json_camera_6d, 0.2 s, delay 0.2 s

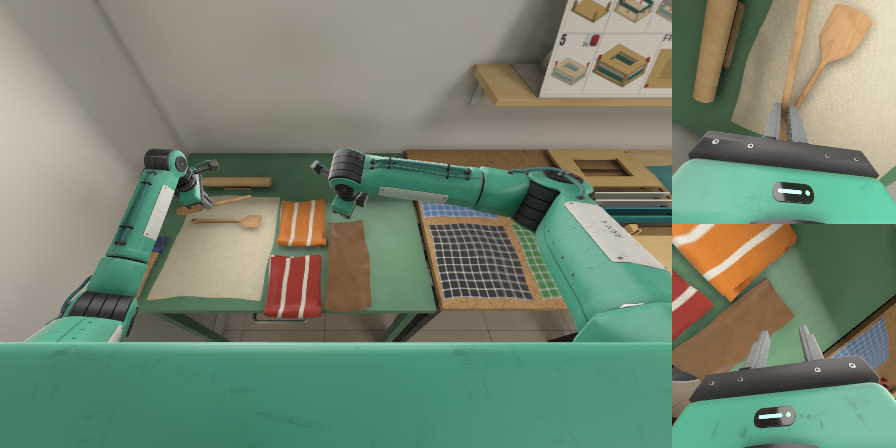R 41 -47 730, 8 29 95, 40 -89 24, 44. L -416 -66 837, 6 42 91, 29 86 -42, 10. Base. Head 0 55. Camera 1506, 0 -57 -82
{"right": {"position": [0.041, -0.047, 0.730], "rotation": [-0.913, -0.362, 0.190, 0.401, -0.885, 0.236], "gripper": 0.044}, "left": {"position": [-0.416, -0.066, 0.837], "rotation": [0.956, -0.285, 0.072, 0.288, 0.863, -0.415], "gripper": 0.010}, "base": [0.000, 0.000, 0.000], "head": [0.000, 0.961]}

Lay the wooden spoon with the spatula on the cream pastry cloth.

{"right": {"position": [0.041, -0.047, 0.730], "rotation": [-0.913, -0.362, 0.190, 0.401, -0.885, 0.236], "gripper": 0.044}, "left": {"position": [-0.398, -0.054, 0.842], "rotation": [0.993, -0.096, -0.064, 0.058, 0.895, -0.442], "gripper": 0.007}, "base": [0.000, 0.000, 0.000], "head": [0.000, 0.961]}
